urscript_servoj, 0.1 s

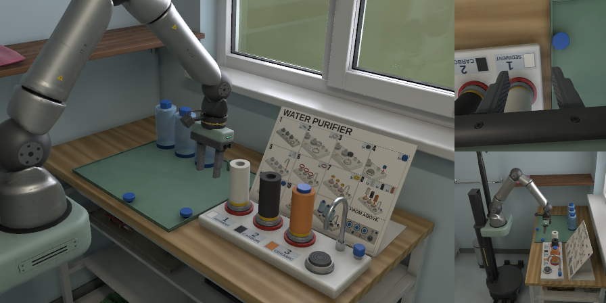R joints 6 31 -8 112 3 46 -16, 475 -103 172, -13 0 -99, -1 100 0, 50. Torso joints 574. Base. Camera -341 -938 765, 66 62 -42, 69 -72 2
servoj([0.1079, 0.5327, -0.1336, 1.9478, 0.0475, 0.7964, -0.2734])
rq_move(138)
set_torso([0.574])
set_base([0.000, 0.000, 0.0000])

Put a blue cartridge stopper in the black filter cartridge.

servoj([0.0485, 0.5771, -0.1170, 1.9997, 0.0579, 0.7329, -0.2088])
